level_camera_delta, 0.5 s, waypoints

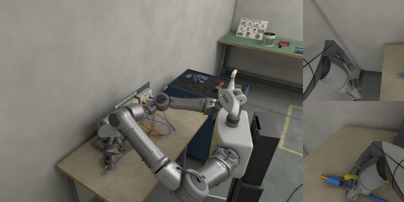R -291 1167 1006, -27 81 -52, -88 1 47, 3, tips 17 33 122, 20 59 123, 7 47 75, -11 43 66. L -183 709 744, -1 98 18, 100 0 5, 10, tips 17 -32 122, 18 -70 124, 7 -47 80, -11 -43 71. Base. Camera 1171, 0 54 84, 100 -1 0

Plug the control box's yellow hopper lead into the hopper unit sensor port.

R499496500500500500497t501513496i502489494m500501496r500502496 L500500500500500500499t500500500i500500500m500500500r500500501 B500500500
